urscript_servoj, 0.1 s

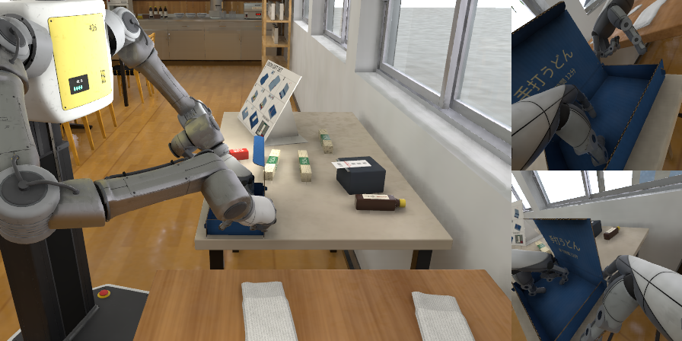R joints 37 44 -48 100 87 -50 20, 577 -88 49, -45 50 -74, 81 58 -10, 73, tips 9 -10 133, 16 111 135, 7 47 80, -11 44 71. L joints 25 30 -64 118 2 -80 63, 508 49 6, 3 -1 -100, -97 25 -3, 24, tips 15 -23 122, 17 -78 124, 7 -47 80, -11 -43 71. Torso joints 743. Base. Camera 840 -989 573, -24 89 -39, 97 26 0
servoj([0.6405, 0.7739, -0.8347, 1.7383, 1.5158, -0.8736, 0.3455]) # right
rq_move(75) # right
set_thumb([0.009, -0.010, 0.133]) # right
set_index([0.016, 0.111, 0.135]) # right
set_middle([0.007, 0.047, 0.080]) # right
set_ring([-0.011, 0.044, 0.071]) # right
servoj([0.4378, 0.5241, -1.1083, 2.0660, 0.0295, -1.3927, 1.0927]) # left
rq_move(197) # left
set_thumb([0.015, -0.023, 0.122]) # left
set_index([0.017, -0.078, 0.124]) # left
set_middle([0.007, -0.047, 0.080]) # left
set_ring([-0.011, -0.043, 0.071]) # left
set_torso([0.743])
set_base([0.000, 0.000, 0.0000])

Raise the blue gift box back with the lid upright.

servoj([0.6466, 0.7699, -0.8357, 1.7286, 1.5246, -0.8821, 0.3373]) # right
rq_move(80) # right
set_thumb([0.009, -0.011, 0.133]) # right
set_index([0.017, 0.108, 0.136]) # right
set_ring([-0.011, 0.044, 0.070]) # right
servoj([0.4289, 0.5245, -1.1148, 2.0484, 0.0101, -1.3723, 1.0964]) # left
rq_move(195) # left
set_thumb([0.014, -0.022, 0.125]) # left
